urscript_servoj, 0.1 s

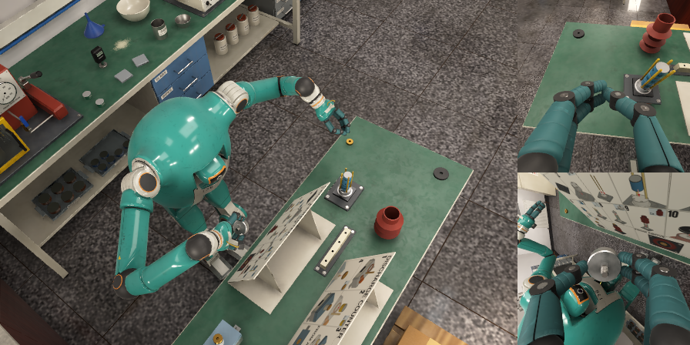R joints 65 67 -11 115 -62 88 -43, 411 -141 256, -8 71 -70, 24 -67 -70, 42, tips 0 -30 145, 12 28 146, -12 30 146. L joints 11 58 40 138 55 -92 118, 433 442 191, 74 10 -67, 10 -99 -3, 0, tips 0 6 145, 12 -4 146, -12 -4 146. Torso joints 424. Base. Camera 963 -554 1531, -41 40 -82, 77 63 -8
servoj([1.1339, 1.1625, -0.1948, 2.0085, -1.0862, 1.5291, -0.7507]) # right
rq_move(170) # right
set_thumb([0.000, -0.030, 0.145]) # right
set_index([0.012, 0.028, 0.146]) # right
set_middle([-0.012, 0.030, 0.146]) # right
servoj([0.1961, 1.0144, 0.6988, 2.4073, 0.9655, -1.5992, 2.0603]) # left
rq_move(255) # left
set_thumb([0.000, 0.006, 0.145]) # left
set_index([0.012, -0.004, 0.146]) # left
set_middle([-0.012, -0.004, 0.146]) # left
set_torso([0.424])
set_base([0.000, 0.000, 0.0000])

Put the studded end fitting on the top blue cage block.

servoj([1.1349, 1.1624, -0.1954, 2.0073, -1.0859, 1.5299, -0.7510]) # right
rq_move(200) # right
set_thumb([0.000, -0.017, 0.142]) # right
set_index([0.012, 0.017, 0.144]) # right
set_middle([-0.012, 0.019, 0.144]) # right
set_thumb([0.000, 0.003, 0.144]) # left
set_index([0.012, -0.002, 0.146]) # left
set_middle([-0.012, -0.003, 0.146]) # left
set_base([-0.003, 0.027, -0.0261])
